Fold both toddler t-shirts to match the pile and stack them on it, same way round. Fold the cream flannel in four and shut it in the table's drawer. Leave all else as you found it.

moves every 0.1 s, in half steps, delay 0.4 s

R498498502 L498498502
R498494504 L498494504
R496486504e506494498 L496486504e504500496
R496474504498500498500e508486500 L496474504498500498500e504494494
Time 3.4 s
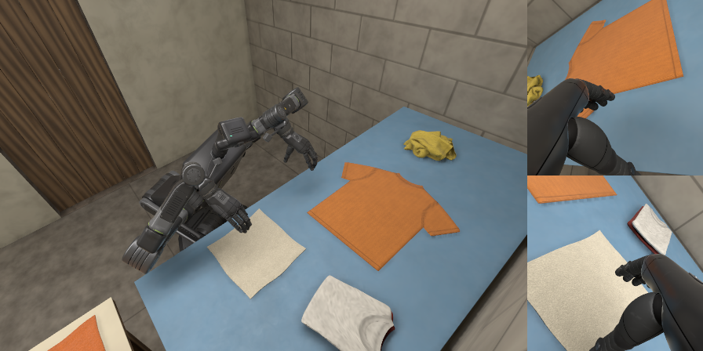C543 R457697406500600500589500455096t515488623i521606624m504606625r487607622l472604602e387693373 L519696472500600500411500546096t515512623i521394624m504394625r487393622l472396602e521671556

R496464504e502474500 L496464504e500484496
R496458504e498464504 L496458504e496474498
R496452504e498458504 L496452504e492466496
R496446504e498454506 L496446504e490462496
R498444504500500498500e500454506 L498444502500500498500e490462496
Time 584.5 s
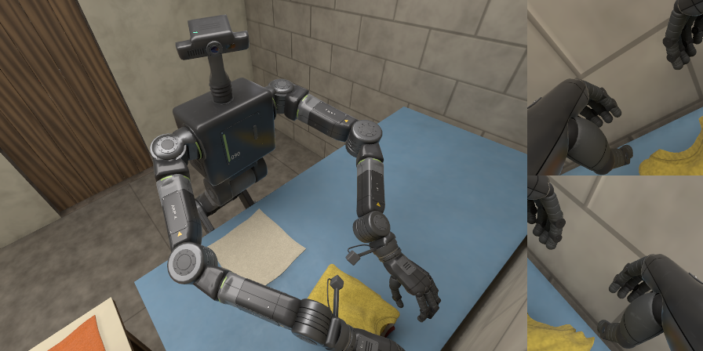C543 R555689297541591495583460460040t515520625i521574625m504574626r488575622l472577609e443654341 L576691325515591461441540570040t515481624i521426625m504426625r487425621l472423609e567643438

R485466516504500506500 L484466514506500504500
R481466517504500508500 L481466517506500506500
R479466519504500508500 L477466519506500506500
R475466521504500508500 L475466521506500506500e506472504
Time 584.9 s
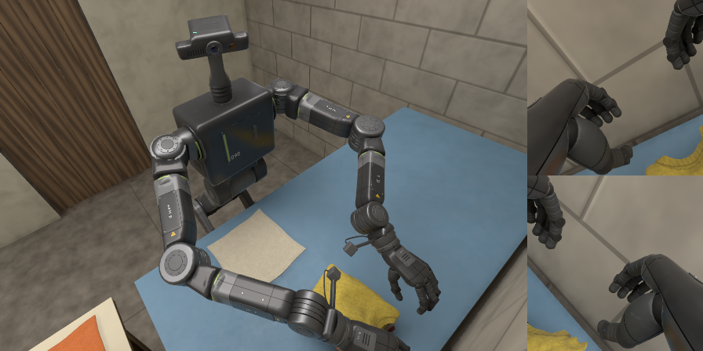C543 R553682299540591495583461460040t515520625i521574625m504574626r488575622l472577609e440652339 L574683327514591462440539570040t515481624i521426625m504426625r487425621l472423609e569639440

R475470525504498508500 L473470521506500506500
R473472525504498508500 L473472523506500506500
R473474525504500508500 L473476523508500506500
R473476523502500508500 L473476523508500506500
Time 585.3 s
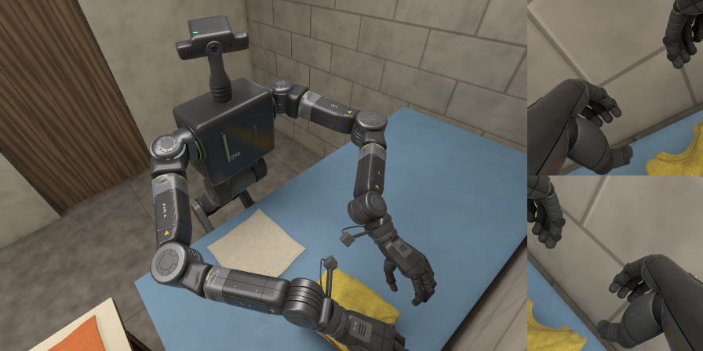C543 R548675303535594498585467458040t515520625i521574625m504574626r488575622l472577609e436648337 L569676330511593466439533572040t515481624i521426625m504426625r487425621l472423609e571635441

R475480523502500508500 L473478521506500506500
R475482521504500508500 L475482521506500506500
R477484521504500508500e486482494 L477484521506500506500
R477484521504500508500 L477484521506500506500
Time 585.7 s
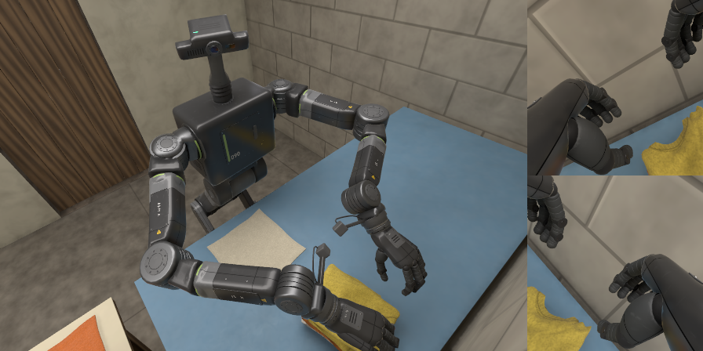C543 R543671307531595500586472458040t515520625i521574625m504574626r488575622l472577609e432646336 L564672334508595470438528573040t515481624i521426625m504426625r487425621l472423609e572631442

R477486523504500508500 L475486521506500506500
R477486523504500508500 L475486521506500506500e500484500
R477486521504500508500 L475488521506500506500
R477488521502500508500 L477490521506500504500
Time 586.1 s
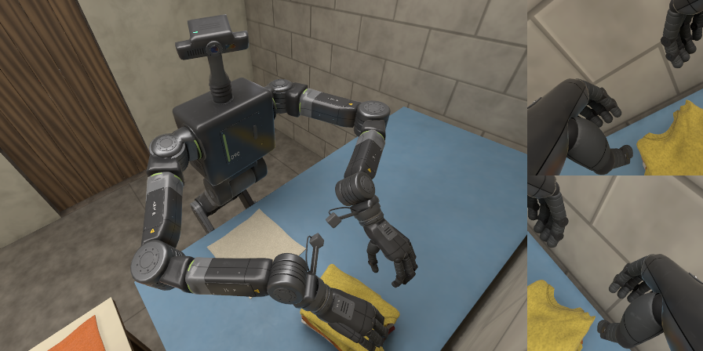C543 R538669310526597502588477457040t515520625i521574625m504574626r488575622l472577609e428643335 L559670338504597474437523574040t515481624i521426625m504426625r487425621l472423609e572629443

R477490521502500506500 L479492521506502504500
R479492521502498506500 L479492519506500504500
R479492519504498506500 L481492519504500504500
R481494517504500506500 L479494517504500504500
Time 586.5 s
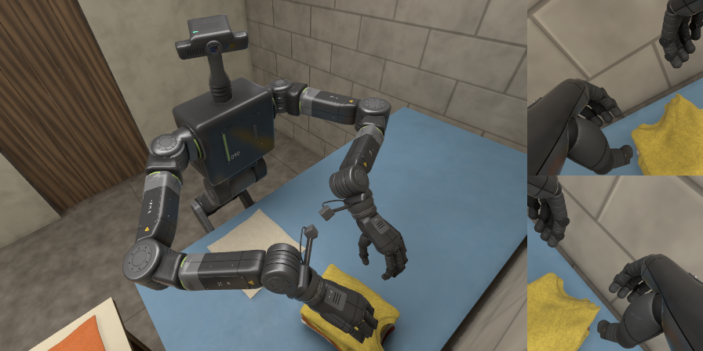C543 R533667314521598505588483457040t515520625i521574625m504574626r488575622l472577609e425641334 L554668342501598478436517575040t515481624i521426625m504426625r487425621l472423609e572626443

R483494517502500506500 L483494517504500504500
R484496514 L482494515504500504500
R486496514502500504500 L484496514504500504500
R488496512502500504500 L488498512
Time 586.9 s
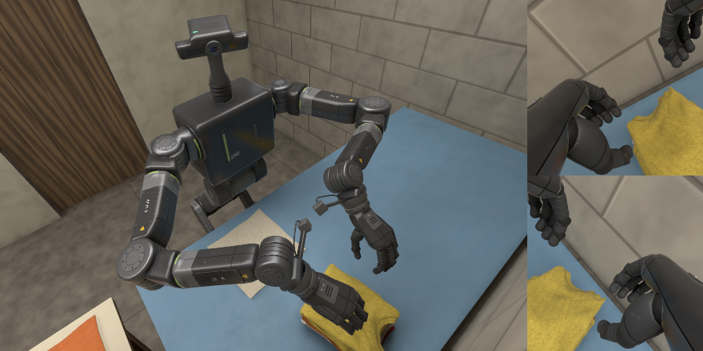C543 R528666318517598507589488457040t515520625i521574625m504574626r488575622l472577609e423640334 L550667345498598482436513576040t515481624i521426625m504426625r487425621l472423609e573626443

R492496510 L492498508502500502500
hold
hold
hold
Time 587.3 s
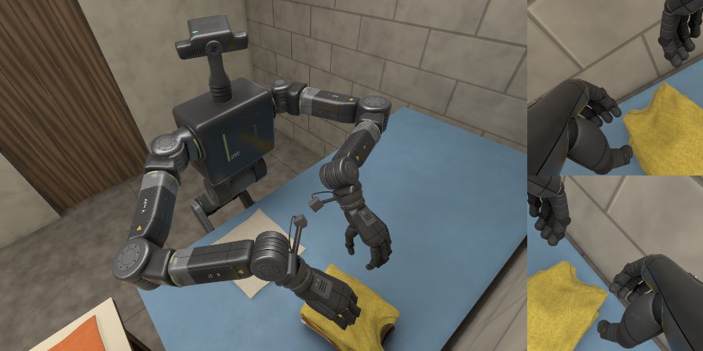C543 R526665320514599508590491456040t515520625i521574625m504574626r488575622l472577609e421639334 L547666347496599484435510576040t515481624i521426625m504426625r487425621l472423609e573625443

Rt504502500i500504501m500501500
Rt528514498i501520500m500512502r500505501
Rt548536486i503541493m500531502r498524501l497509499
Rt547555469i505557477m500563487r497545494l493523493
Rt521564457i504543477m500562477r496556480l491534486
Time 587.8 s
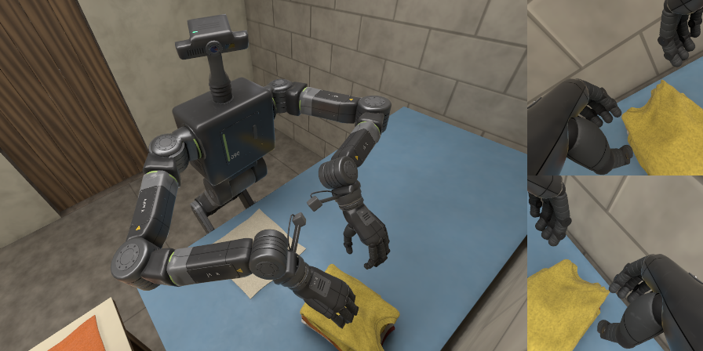C543 R525665320514599508590491457040t516520625i521575625m504574626r488575622l472577609e421639334 L547666347496599485435509576040t515481624i521426625m504426625r487425621l472423609e573625443

Rt494552461i503524483m501538481r497543477l492532482
Rt485529478i501509492m501513490l495519487
Rt489510494i501507493m500507493r499509492l498508493
Rt494503500m500506494r499504496l499506494
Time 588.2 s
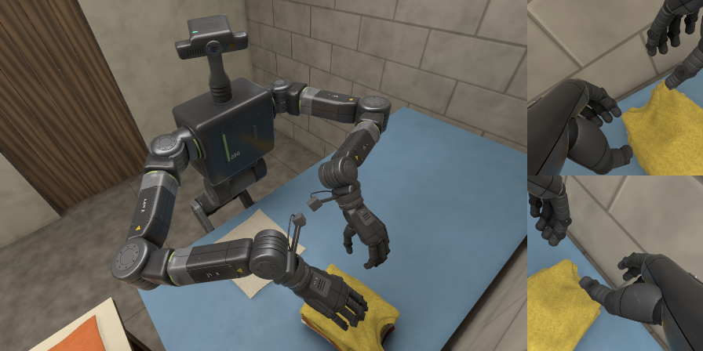C543 R525665320514599508590491457045t573574596i525632608m504635617r484620616l466599603e421639334 L547666347496599485435509576040t515481624i521426625m504426625r487425621l472423609e573625443

R498500504500498500500l499505495 L502496506
R496504506498492498500t497501500r500501499 L506496512500502500500
R492510508496486494500t499501499l499502498 L511498520
R490514512496482492500 L515498524500502500500
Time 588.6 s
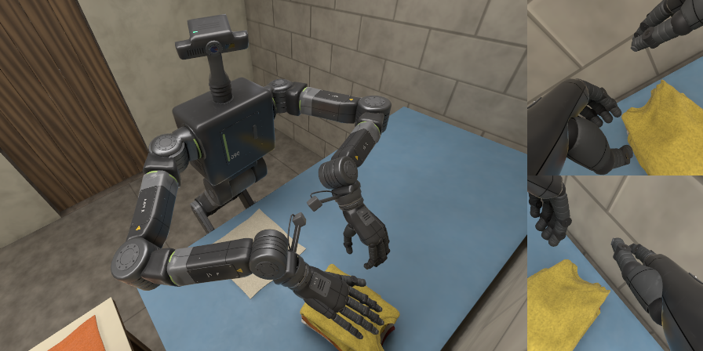C543 R525665320514599508590491457031t558602575i527643597m504652603r482644599l461620589e421639334 L547666347496599485435509576040t515481624i521426625m504426625r487425621l472423609e573625443

R488518512496480492500l500501498 L517498525500502500500e515496526
R488518514496478492500 L519498527500504500500
R488522514496476492500 L521500529502504500500
R488522514494472490500l500501499 L523498531502504500500
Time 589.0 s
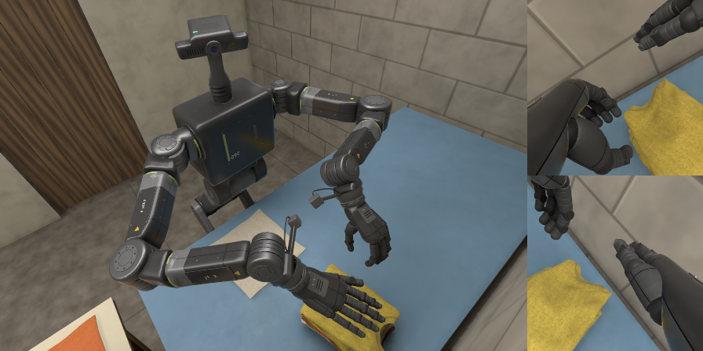C543 R524668322517598508593487466030t556603575i527644597m504653602r482645598l460623585e418641334 L549666351495599485436509577040t515481624i521426625m504426625r487425621l472423609e574625446

R488524514494470490500 L525500531502504500500
R488526514494470488500 L525500533500504498500
R488528514494470488500l499501498 L525500533500504498500
R490530512494470488500 L527500533502504500500
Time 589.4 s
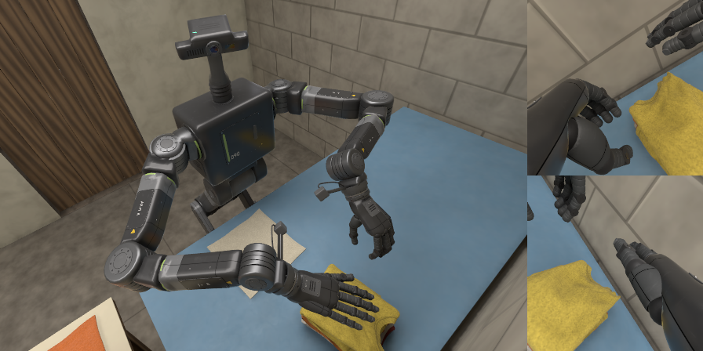C543 R522672324521598507596481481030t556604575i527644597m504653602r482645598l461622586e413645335 L553667355495599486438508578040t515481624i521426625m504426625r487425621l472423609e578625452

R492530510496472490500 L531502531502506500500
R494532512500476492500l500501499e498518506 L531502531502506500500e513498538
R496532512500478492500 L531502531502506500500e511496538
R498532514500480492500l500502498 L531502531502504500500
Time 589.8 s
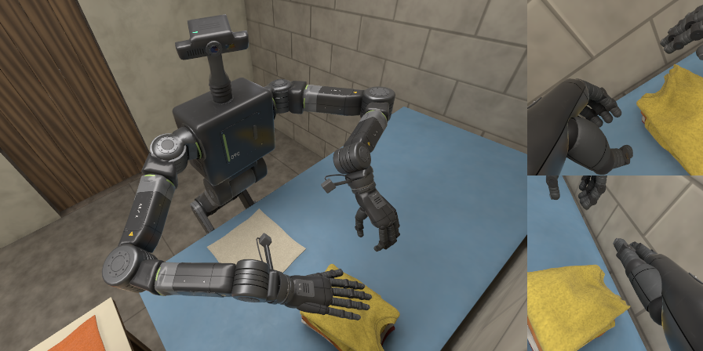C543 R520677326527596508596473502030t556604575i527644597m504653602r482645598l460622586e409650336 L558667361496599486440508580040t515481624i521426625m504426625r487425621l472423609e581626459

R500532516500480492500l500502498 L531504529502504500500
R503532518500478494500 L533506527502504500500
R507530518500478494500 L531508525502504498500
R509532518500480494500 L533512523502504498500
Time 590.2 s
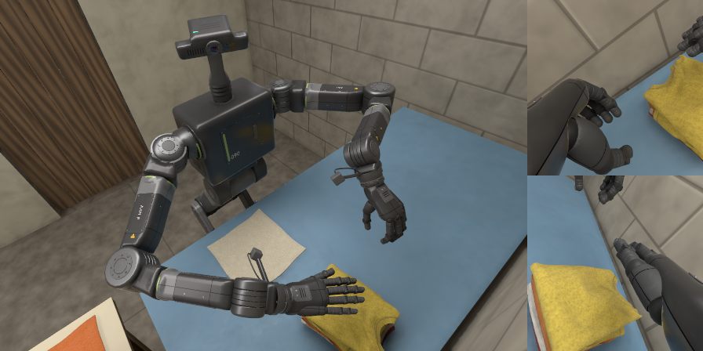C543 R520684328531594512593467517030t556604575i527644597m504653602r482645598l460623585e409654338 L564668367495599488444507582040t515481624i521426625m504426625r487425621l472423609e583625467

R511532518502482492500l500499500 L531516521
R509530518500482492500 L531518519502502500500
R511528518500482494500l500499501 L529520519502502500500
R513526518500482494500 L529520517502504500500
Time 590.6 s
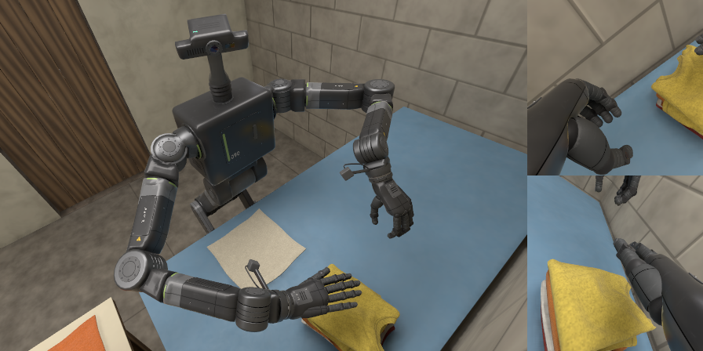C543 R521691331533593516588463530030t556604575i527644597m504653602r482645598l460624584e412659340 L570670372496599490446507584040t515481624i521426625m504426625r487425621l472423609e585627473

R512524516500484494500 L526522515
R512524516500484494500 L524520511502502498500
R510520514500486494500 L522520511502502498500
R510518514500488496500 L520518509
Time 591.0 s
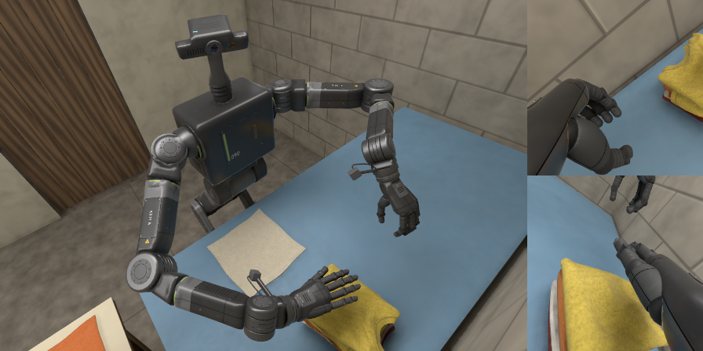C543 R524697335535591521582459541030t556604575i527644597m504653602r482645598l460623585e417664341 L576674375496599491448505585040t515481624i521426625m504426625r487425621l472423609e585629478

R510516512500490496500 L518516509500502500500e500502508
R510514510500490496500 L514512508e500500504
R506510506500492498500 L510508506500502500500e500500502
R502504504
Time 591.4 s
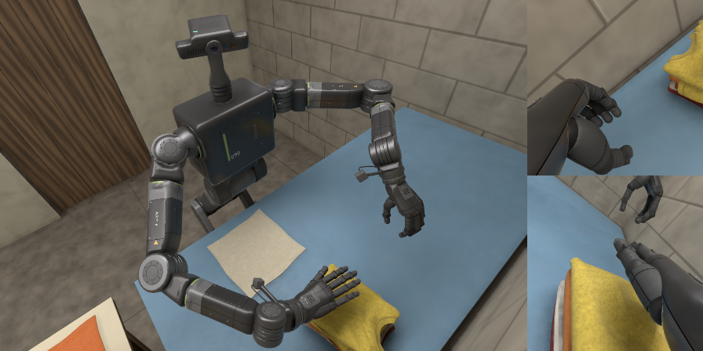C543 R526701337537590525575456549030t556604575i527644597m504653602r482645598l460623585e422667343 L581678377496600492449505586040t515481624i521426625m504426625r487425621l472423609e585631480

hold
hold
hold
hold
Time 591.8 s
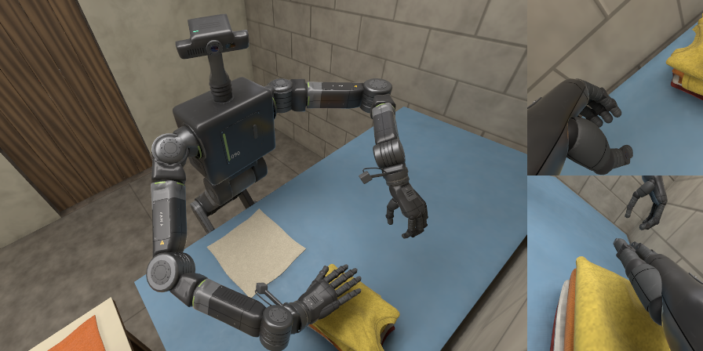C543 R528704339536589526572455553030t556604575i527644597m504653602r482645598l460623585e426669344 L584681378496600492450504586040t515481624i521426625m504426625r487425621l472423609e586631481

hold
R498498498 L498498498
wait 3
R502500500
R508506500
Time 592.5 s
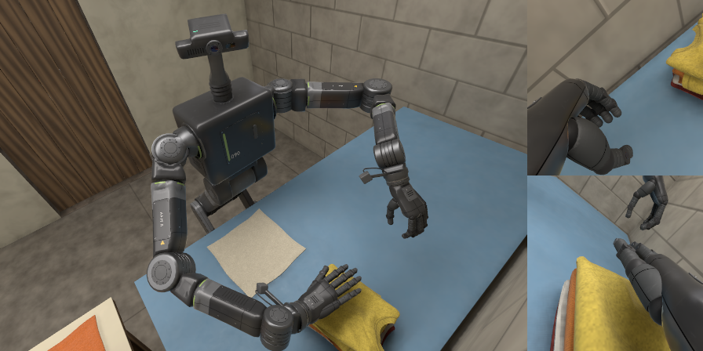C543 R528704338536589526572455553030t556604575i527644597m504653602r482645598l460623585e426668344 L584681377496600492450505586040t515481624i521426625m504426625r487425621l472423609e586631481

R512510498
R514512498
R514512498500500498500
R514512498
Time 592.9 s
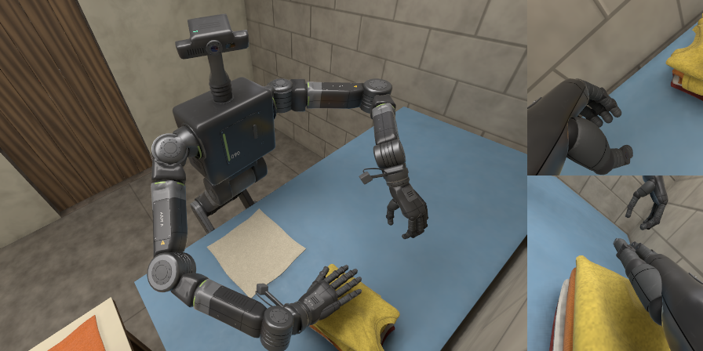C543 R528704338536589526572455553030t556604575i527644597m504653602r482645598l460623585e427669344 L584681377496600492450505586040t515481624i521426625m504426625r487425621l472423609e586631481

R512510498
R510508498
R506504498500500500500
hold
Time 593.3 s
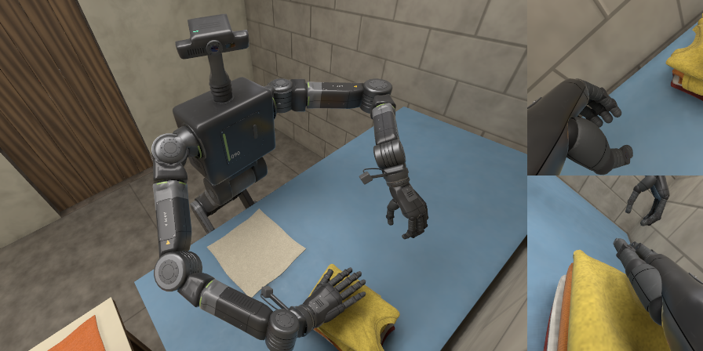C543 R531707337537589527572454552030t556604575i527644597m504653602r482645598l460623585e431670345 L584681377496600492450505586040t515481624i521426625m504426625r487425621l472423609e586631481

hold
hold
hold
R498502502
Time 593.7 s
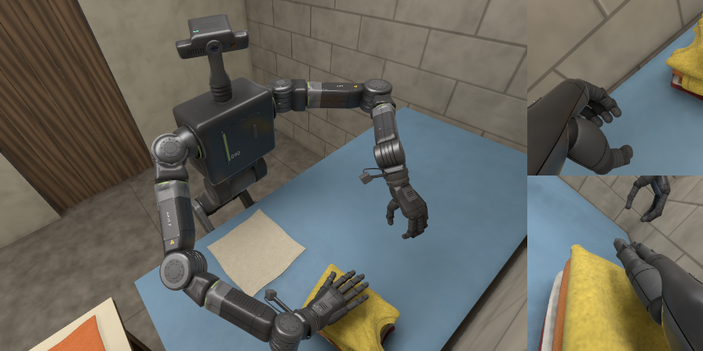C543 R533709337537589527572454552030t556604575i527644597m504653602r482645598l460623585e433670346 L584681377496600492450505586040t515481624i521426625m504426625r487425621l472423609e586631481

R498504502
R498508502
R498508500
R498510500
R498510502
R498510502
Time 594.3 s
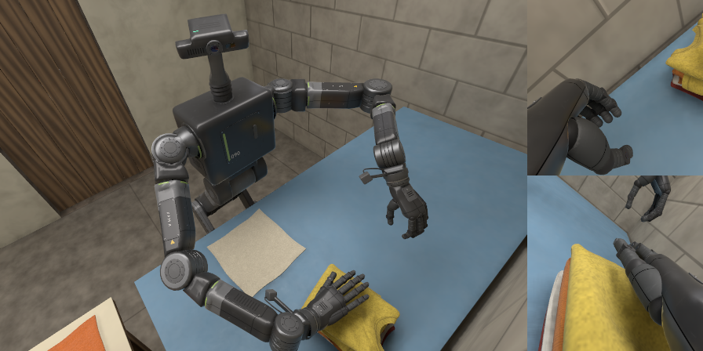C543 R533709337537589527572454552030t556604575i527644597m504653602r482645598l460623585e433670346 L584681377496600492450505586040t515481624i521426625m504426625r487425621l472423609e586631481

R498510502
R498510502
R498512502
R498512502
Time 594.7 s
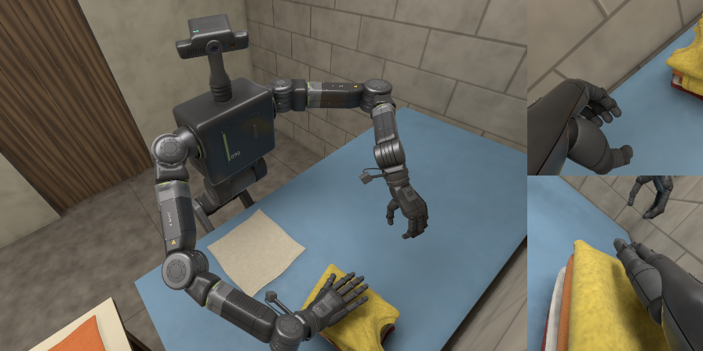C543 R533712337537589527572454552030t556604575i527644597m504653602r482645598l460623585e434671347 L584681377496600492450505586040t515481624i521426625m504426625r487425621l472423609e586631481

R498510502
R498510500
R498510500
R498510500
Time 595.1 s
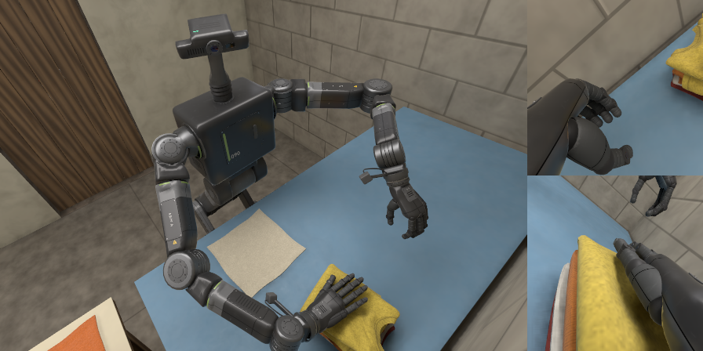C543 R533714337537589527572454552030t556604575i527644597m504653602r482645598l460623585e435672348 L584681377496600492450505586040t515481624i521426625m504426625r487425621l472423609e586631481

R498510502
R498510502e504498498
R498510502
R498510500
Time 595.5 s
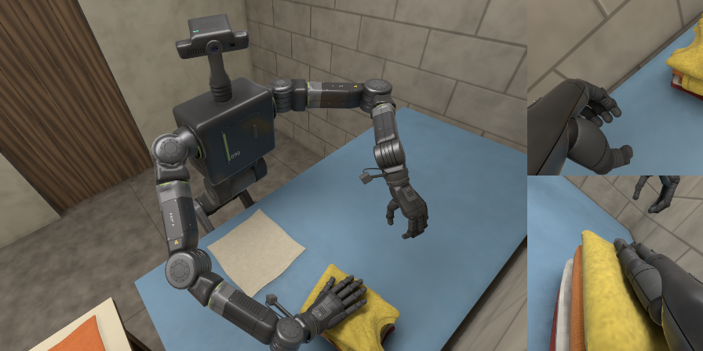C543 R533717337537589527572454552030t556604575i527644597m504653602r482645598l460623585e435673348 L584681377496600492450505586040t515481624i521426625m504426625r487425621l472423609e586631481

R498510500
R498510502
R500510502
R500512502
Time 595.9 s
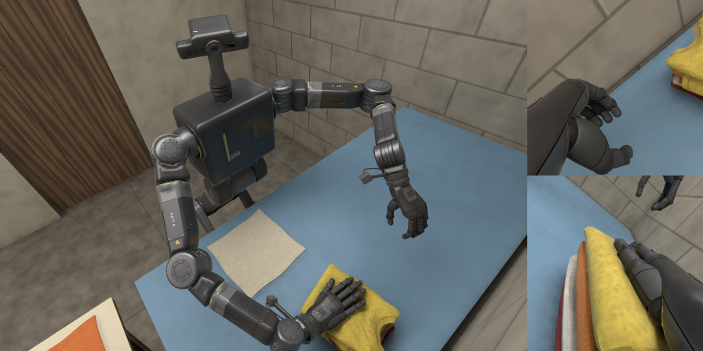C543 R533719337537589527572454552030t556604575i527644597m504653602r482645598l460623585e436673348 L584681377496600492450505586040t515481624i521426625m504426625r487425621l472423609e586631481

R498510500
R498510500
R498510500
R498510502
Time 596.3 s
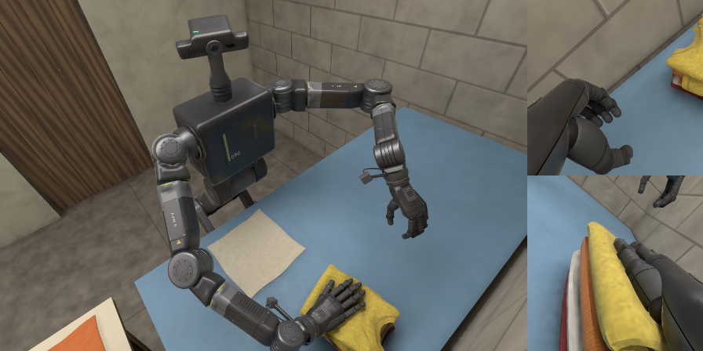C543 R533722337537589527572454552030t556604575i527644596m504653602r482645598l460623585e437674349 L584681377496600492450505586040t515481624i521426625m504426625r487425621l472423609e586631481

R498508502t500500499
Ri500499501
hold
hold
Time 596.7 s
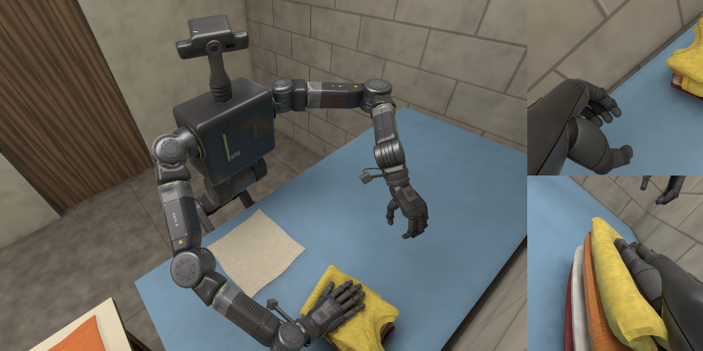C543 R533724337537589527572454552030t556604575i527644596m504653602r482645598l460623585e438674350 L584681377496600492450505586040t515481624i521426625m504426625r487425621l472423609e586631481

hold
R498494500
R498486500
R498478500t500500501
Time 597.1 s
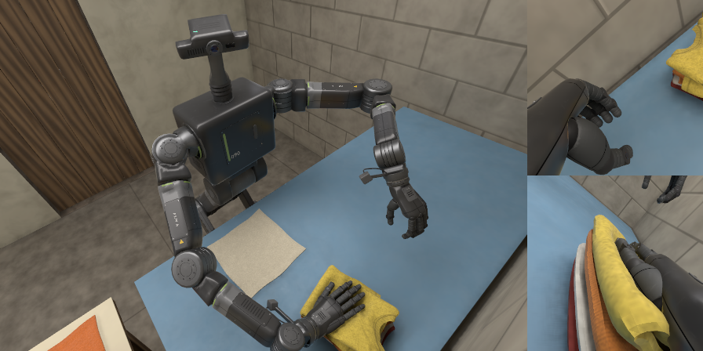C543 R533725337537589527572454552030t555604574i527643597m504653602r482645598l460623585e438674350 L584681377496600492450505586040t515481624i521426625m504426625r487425621l472423609e586631481

R498474502
R500468500
R500466500
R500462500500500502500
R498462502
